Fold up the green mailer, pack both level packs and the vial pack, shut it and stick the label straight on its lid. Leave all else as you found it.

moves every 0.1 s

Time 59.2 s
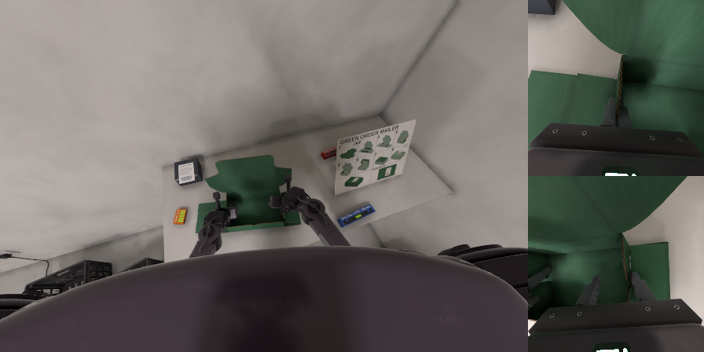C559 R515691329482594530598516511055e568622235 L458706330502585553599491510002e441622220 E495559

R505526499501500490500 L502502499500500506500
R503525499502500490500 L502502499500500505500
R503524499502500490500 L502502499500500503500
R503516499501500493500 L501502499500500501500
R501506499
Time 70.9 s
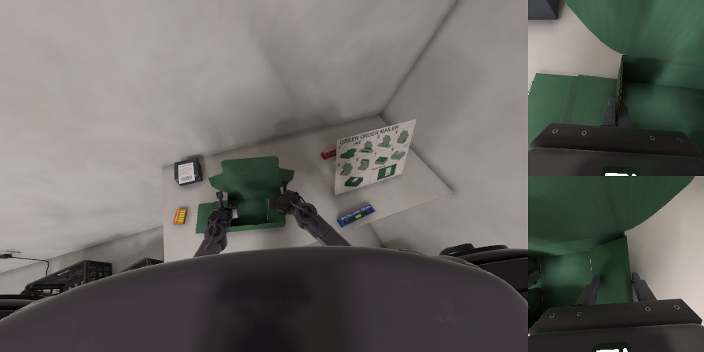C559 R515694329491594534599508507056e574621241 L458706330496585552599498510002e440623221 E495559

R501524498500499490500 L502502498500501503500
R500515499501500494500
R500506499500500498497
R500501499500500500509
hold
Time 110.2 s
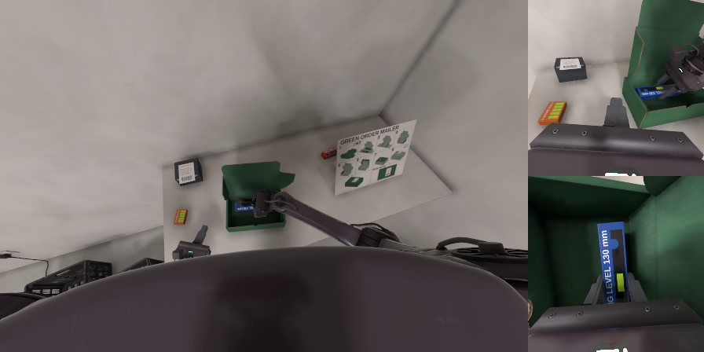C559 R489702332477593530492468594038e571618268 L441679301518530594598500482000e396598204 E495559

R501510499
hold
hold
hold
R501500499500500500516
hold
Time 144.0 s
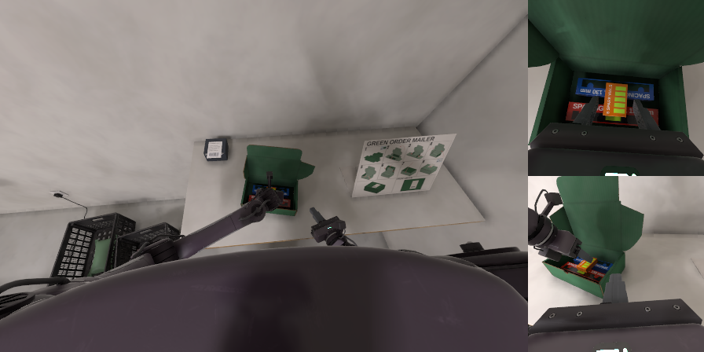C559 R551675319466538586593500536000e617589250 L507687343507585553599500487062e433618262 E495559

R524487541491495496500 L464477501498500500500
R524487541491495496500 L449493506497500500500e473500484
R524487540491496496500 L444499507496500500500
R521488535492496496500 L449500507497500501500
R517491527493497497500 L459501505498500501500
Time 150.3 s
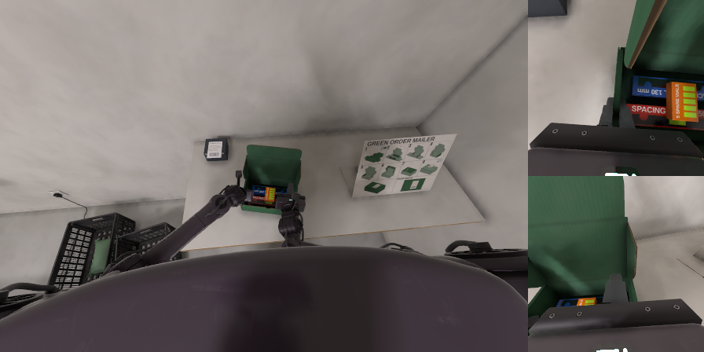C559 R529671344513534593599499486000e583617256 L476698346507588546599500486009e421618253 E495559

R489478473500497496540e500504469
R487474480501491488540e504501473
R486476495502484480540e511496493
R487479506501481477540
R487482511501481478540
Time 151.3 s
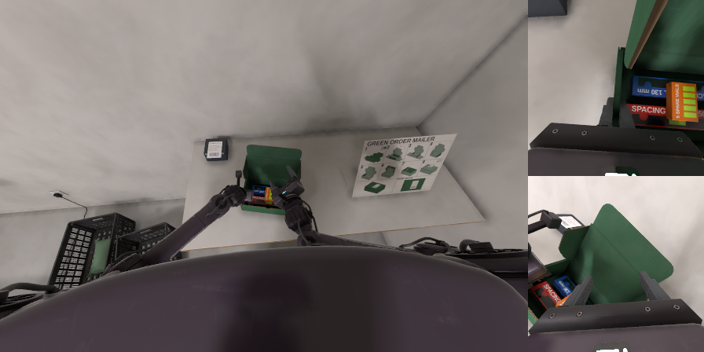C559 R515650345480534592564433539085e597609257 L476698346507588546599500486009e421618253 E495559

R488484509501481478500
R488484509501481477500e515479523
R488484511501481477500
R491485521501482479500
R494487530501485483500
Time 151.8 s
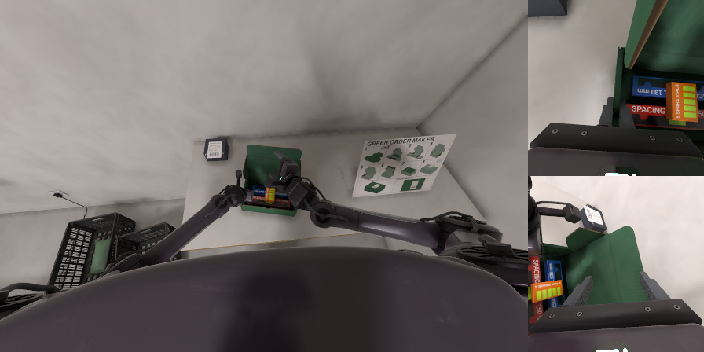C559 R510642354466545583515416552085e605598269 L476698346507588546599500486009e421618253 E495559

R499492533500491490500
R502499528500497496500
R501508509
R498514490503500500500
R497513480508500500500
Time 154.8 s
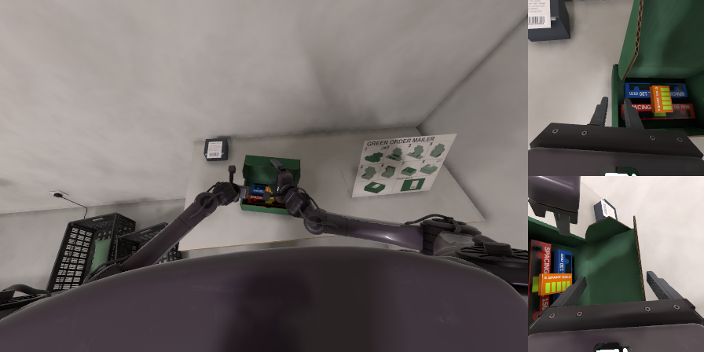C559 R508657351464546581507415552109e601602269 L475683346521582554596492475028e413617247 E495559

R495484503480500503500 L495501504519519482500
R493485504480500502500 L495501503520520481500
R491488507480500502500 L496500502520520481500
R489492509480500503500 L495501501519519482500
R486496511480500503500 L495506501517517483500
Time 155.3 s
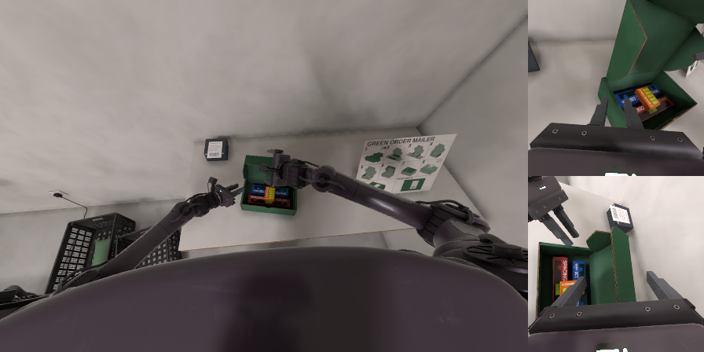C559 R503650356461570560512440579109e602598276 L472685348565545561575477437028e404613244 E495559

R483499511479499502500 L496511500515515485500
R477507511480499502500 L498510499509509491500
R473513510481500502500 L500508499503503497500
R475514507485500501500 L501510498
R480512504490499501500 L500514497
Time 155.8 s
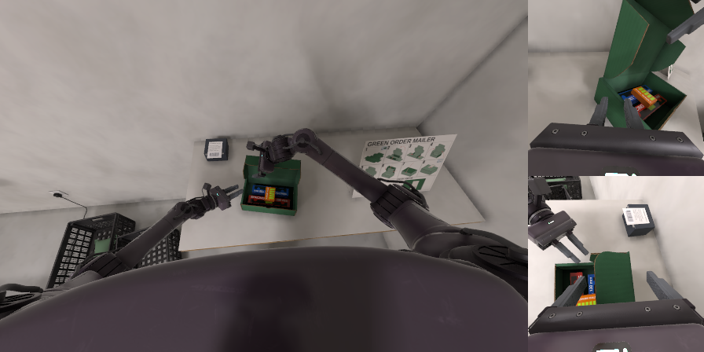C559 R491655362458584534513469594109e582602290 L472689349577529557564476427029e409613253 E495559

R490508502 L500515497
R498503501499500500500
hold
R501500501
R500499499
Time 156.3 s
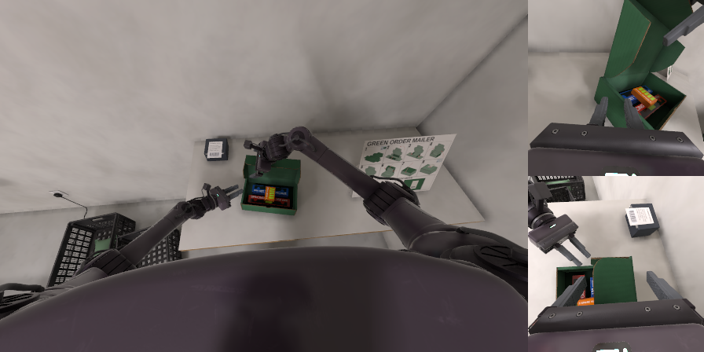C559 R489657363457585532513471595109e577602292 L472690349577527557563475427029e410614255 E495559

R499497489498500500500
R497497476496500501500
R496499464494500501500
R496501455493500501500
R496506454493499501500
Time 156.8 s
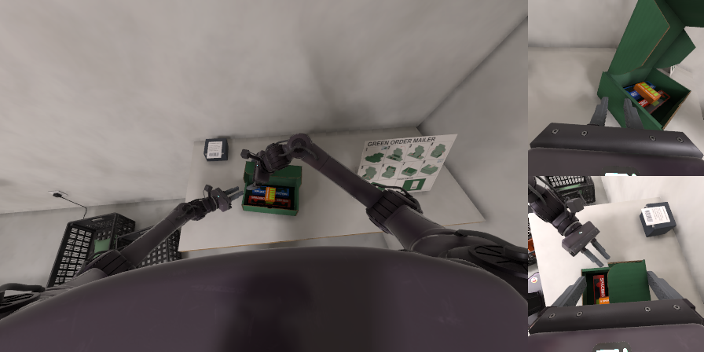C559 R487657345456587524514480597110e579605287 L472693348576531557564477427028e411614254 E495559

R496512457493499501500
R495518462493500501500
R496523467492500501500
R497527471492500501500
R498527476493500501500
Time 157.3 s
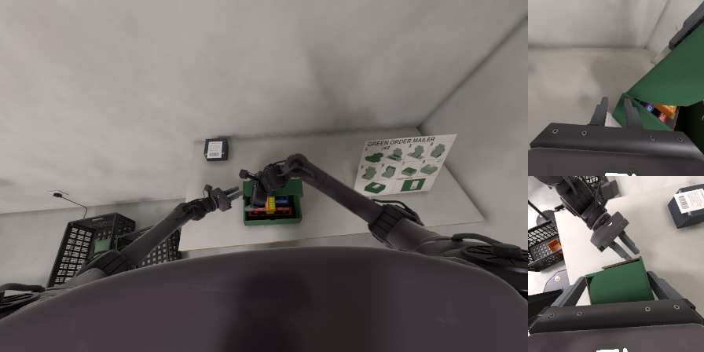C559 R484668328454588512514494599110e581609279 L472693348576531557564477427028e411614254 E495559

R499517484
R500507493498500500500
R500506496497499500500
hold
hold
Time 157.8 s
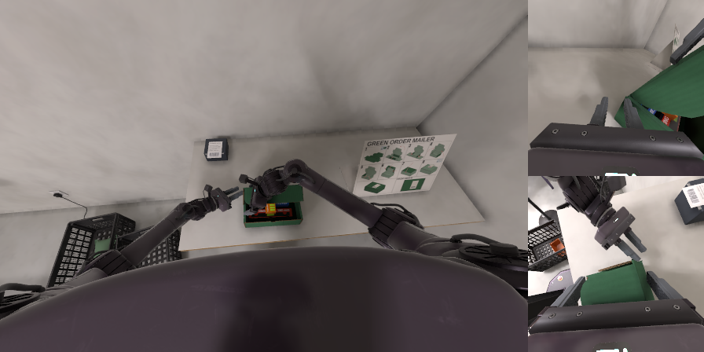C559 R484670326454588512514494599110e580610278 L472692348576531557564477427028e411614255 E495559

R502500498499498500500 L497493496
R503496496500496500500 L495486491500499500500
R505490496501495500500 L497485482500497501500
R506486496503496501500 L502488473500494501500
R507484495504496501500e510493503 L505490469500492501500
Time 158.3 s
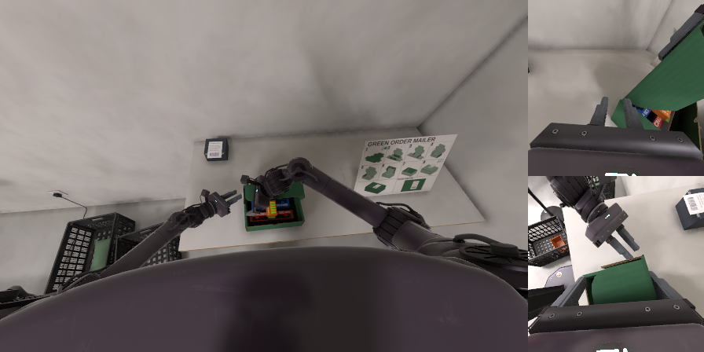C559 R486666324454588512508491599110e583609277 L471687339572532562569477432028e405613242 E495559

R507484495504495500500 L507492469500492502500
R506485496504495500500 L509496471500493502500
R505486497504495500500 L510500474500495501500
R505488497504496500500 L509506482
R504490498503497500500 L506510491500499500500
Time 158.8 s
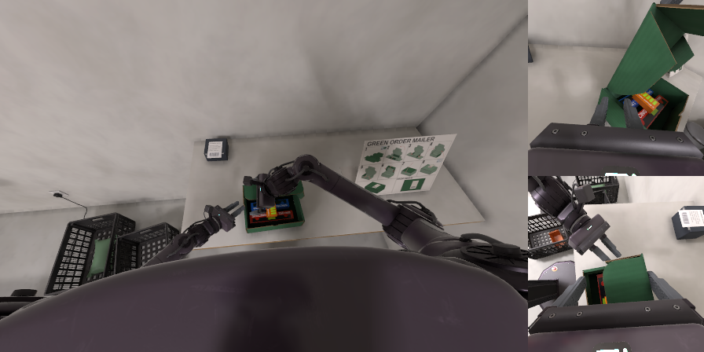C559 R489659322453587514499484599110e588606279 L475687327565534568576479438028e404613227 E495559

R503495498 L503507496
R501498499 L501503498
hold
hold
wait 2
R501499500 L502502499500500501500
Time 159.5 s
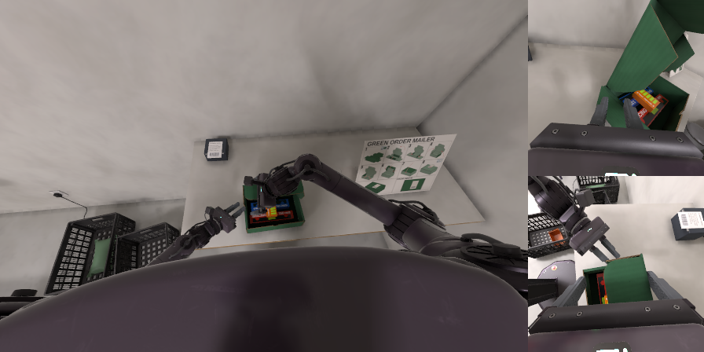C559 R489658322453587514498483599109e589606279 L475688327565533568576478439028e405613227 E495559

hold
R501500500 L501502498
hold
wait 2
L502504499
L502507499
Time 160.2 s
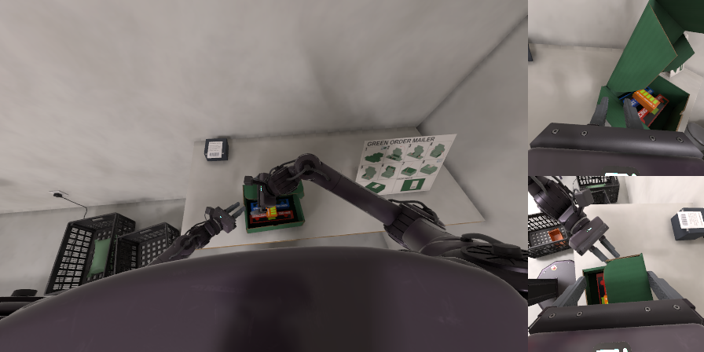C559 R489658323453587514498483599110e589606279 L475688327565533569576479439028e406614227 E495559

L502509498
L503511497
L504511497
hold
hold
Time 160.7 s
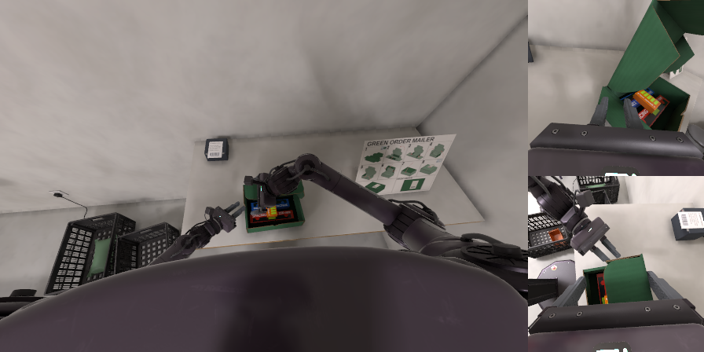C558 R489658323453587514498483599109e589606280 L475688328565531569576478438028e407614228 E495559

R504498491501495500500
R506498480501491500500
R506503475498494500500
R505508475496498500500
R504512475495500500500
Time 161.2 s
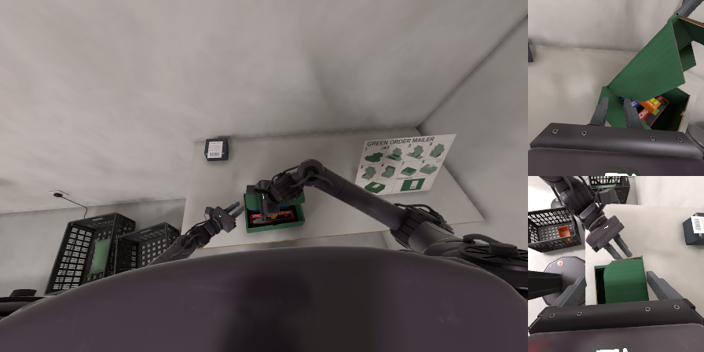C558 R491659314452587509491484598110e592606277 L475688328565531569576478438028e407614228 E495559

R504516475495500499500
R504518477494499499500
R503524473492498499500
R502528473491499499500 L497509499
R501519485494500499500
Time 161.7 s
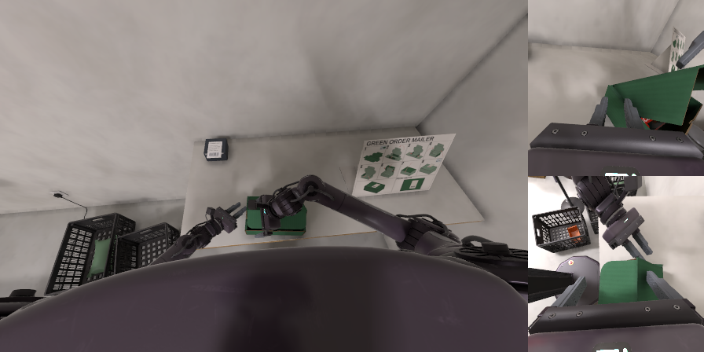C558 R492668303453588502490493599110e593608271 L476689327566531568575478438029e406614229 E495559

R501512493496500499500
hold
R500501499
hold
L497507499
L497503499
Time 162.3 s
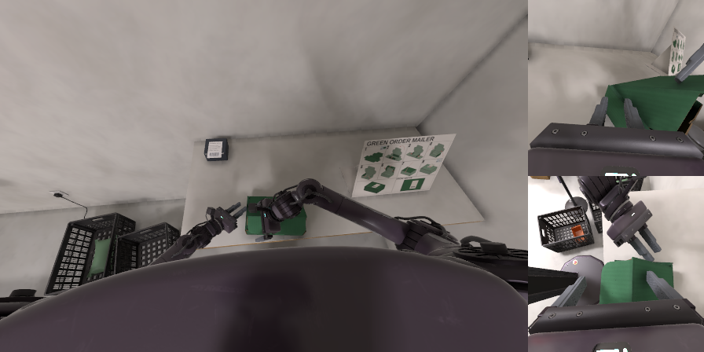C559 R492671301453588499490496599110e593608270 L476689327566532568575478438029e406614228 E495559

L497498499
L498494499
L502492499e494496500
L507494499e498499502
L508499499
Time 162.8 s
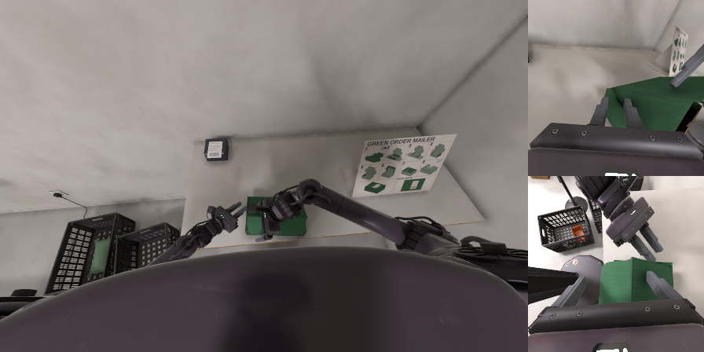C559 R492671300453588499490496599110e593608269 L478686326565534568576479439028e405613227 E495559

L506505499
L502509499
L501510499
L501513497
L501513496
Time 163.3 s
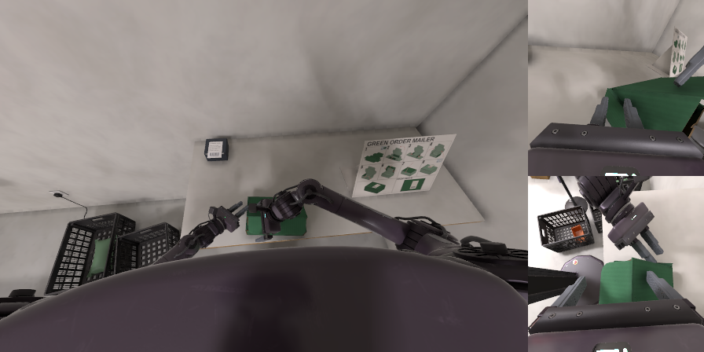C559 R492671301453588499491496599110e593608270 L478688328565531569576479438028e407615229 E495559

hold
hold
hold
R501507510498506500475
R501513520498512500500
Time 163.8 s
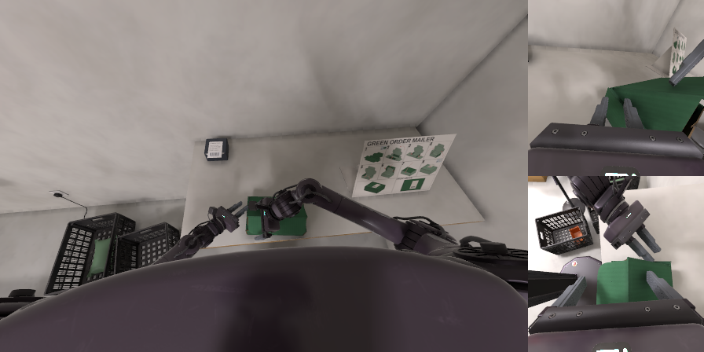C558 R492673304453588501497497600109e593608270 L478688328565531569576478438028e407615229 E495559

R501515518507509501500
R502514511515503500500
R503511510
R503510509497500500500
R502507514491501500500
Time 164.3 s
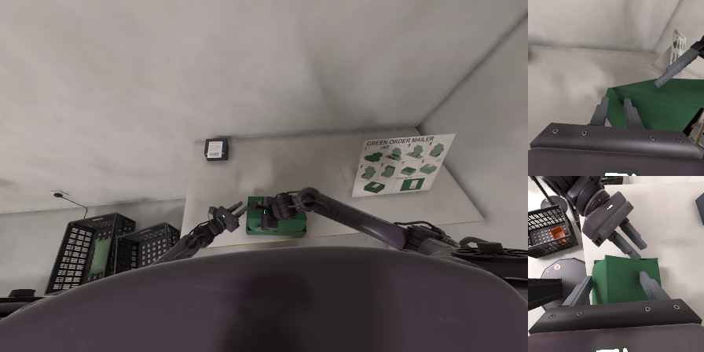C558 R492679311453588512502487599085e594609268 L478688328565531569576478438028e407615230 E495559

R501507515491501500500
R501509508498500500500
R502511501505500500500
R502510495505500500500
R502508494502500499500
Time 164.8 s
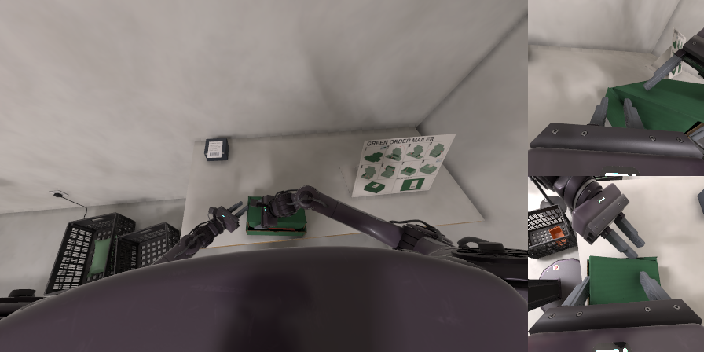C558 R492683313453587513502486599086e592610268 L478688328565531569576478438028e407615230 E495559

R502507493
R502506490
R502505482
R501504474499500500500
R501506469
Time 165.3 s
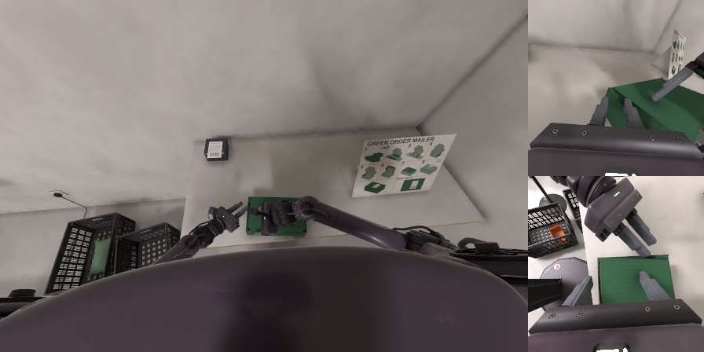C559 R492685305454588514503486599085e594610264 L478688328566531569575478438028e407615229 E495559

R501509469
R501511474
R501512479
R501509487
R501507491
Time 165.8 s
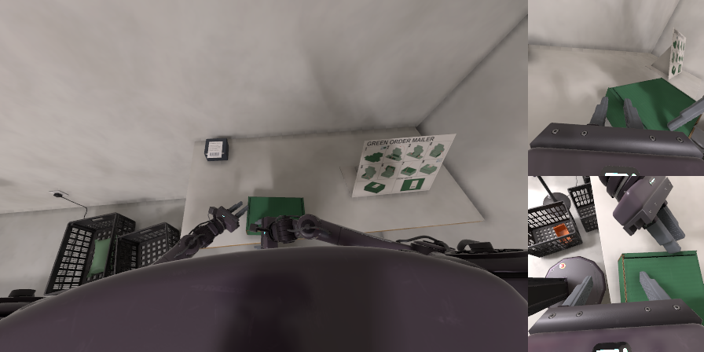C558 R492690295454588514503486599085e596610259 L478688328565531569576478438028e407615229 E495559

R501506496
R500505498
R500505499
hold
hold
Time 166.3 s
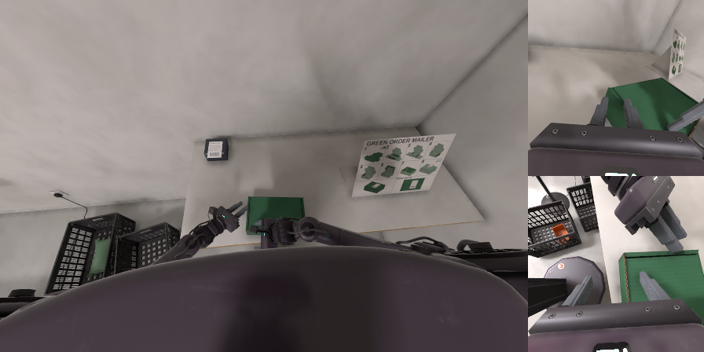C558 R492691295453587515503485599085e596610259 L478688328565531569576478438028e407615230 E495559

R500495499499499500460 L500496496497501503503
R501484499499499500460 L496481495
R501471501499500501460 L485464497502499506500
R504466501 L475461497505499510500
R512471507499501503460 L474473511508499517500
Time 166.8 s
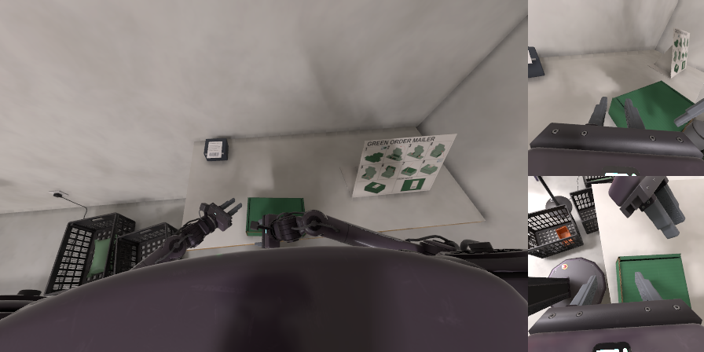C559 R493678294452587514503486599061e599608258 L470675327561537570578490438031e397608223 E495559

R520477515498502506460 L477487528511498523500
R525483520498503507460 L480493538512498525500
R527485521498503507461 L481494540512498526500
R527485519498502508500 L479493538512498526500
R526485519498502508500 L478493535512498526500
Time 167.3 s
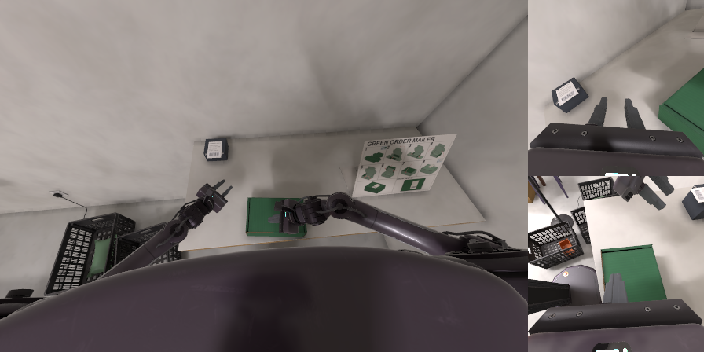C559 R507669305442580513509491599000e610597257 L458671347538543582572541445031e396608230 E495559

R526485518498503507500 L478492535511498526500
R526485519499503507500 L478492536511498526500
R526485519499503508500 L479492536511498526500
R526485520499503508500 L479492536510497526500
R526485520499502507500 L479491536510497526500
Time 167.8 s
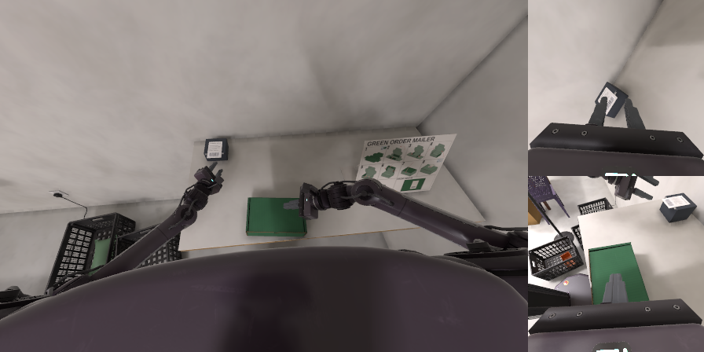C559 R522661316432572515516495599000e619586256 L447666368514538591544581460031e401611242 E495559

R526485519499502507500 L479491536510498527500
R526485519498503508500 L478491535509498527500
R525485519499503507500 L479490534509498526500
R520487515499502506500 L483491528507498521500
R515490511499502505500 L488493520505498516500
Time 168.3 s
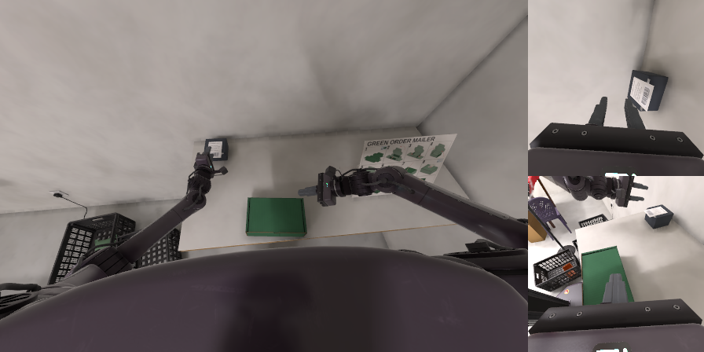C559 R535653325424563516520500598000e623577255 L437662386496525597503597475031e408612256 E495559

R508494505 L493496510503499509500
hold
hold
hold
R499500499
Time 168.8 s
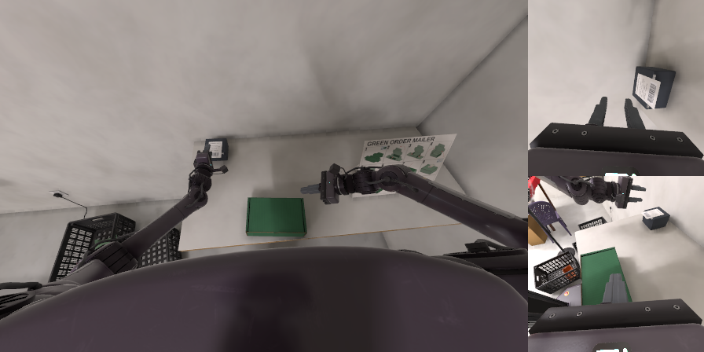C559 R536652327423562516521500598000e624576255 L436661388494523597498597477031e410612259 E495559

hold
R499502499 L500502499
R499508499e500508503 L499507499e499506504
R500515499e500516503 L499515498e499515503
R500521499e499523501 L499522499e502521502
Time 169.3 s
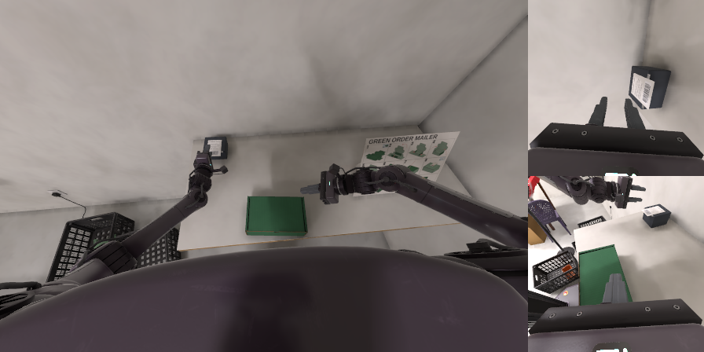C559 R536653327423562516521500598000e623575256 L436662388494523597498597477031e410611259 E495559

R499525499e498526501 L500525499e505522503
R499524499e498525501 L500523499e503521503
R500520499e499523501 L500520499e502520502
R500517498e500521501 L499518499e501520501
R499516498e500519501 L499516498e499520501
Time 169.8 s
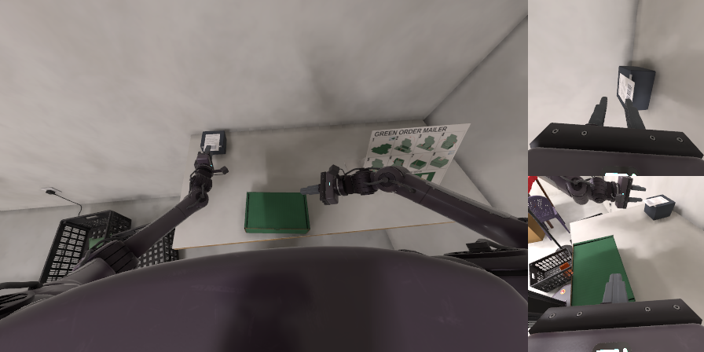C559 R536654327423562516521500598000e623575256 L436663388495523597498597477031e410611259 E495559

R499511499e501516501 L499510498e497516500
R499503499 L499503499
hold
hold
hold
hold
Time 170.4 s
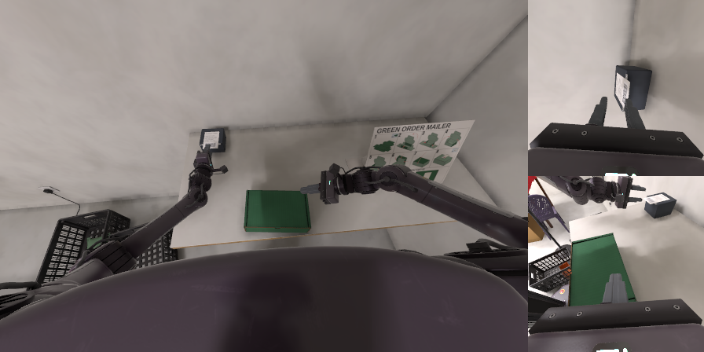C559 R536653327423562516521500598000e623575256 L436661388494523597498597477031e409612259 E495559

L498508503501500499500
L496516508502501498500
L495518515502501498500
L495517519
L497511518501500499500
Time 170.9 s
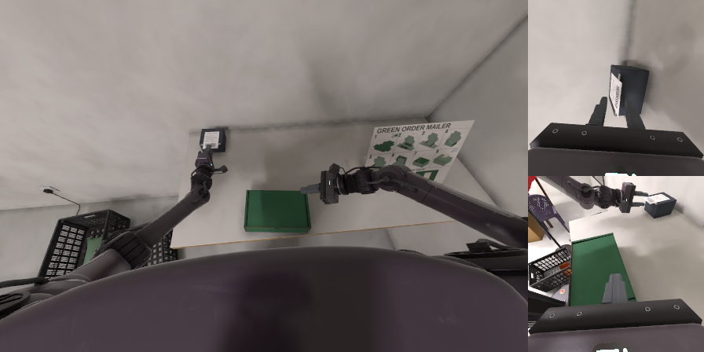C559 R536653327423562516521500598000e624576256 L434669394496521598500598479031e418612266 E495559

L498505514
L499501507
hold
hold
hold
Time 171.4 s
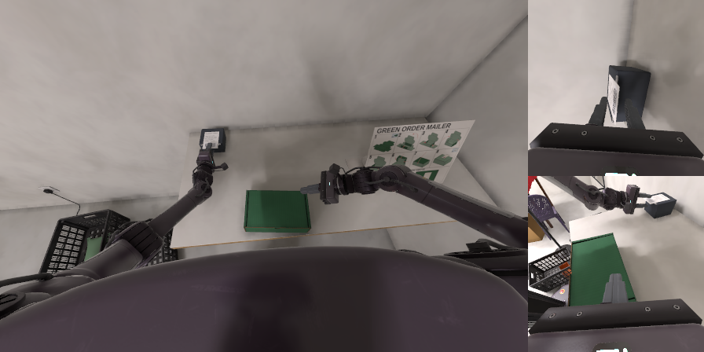C559 R536653327423562516521500598000e623575256 L434670398496520598501598480031e422612270 E495559

hold
hold
L499499499500500500469
hold
hold
hold
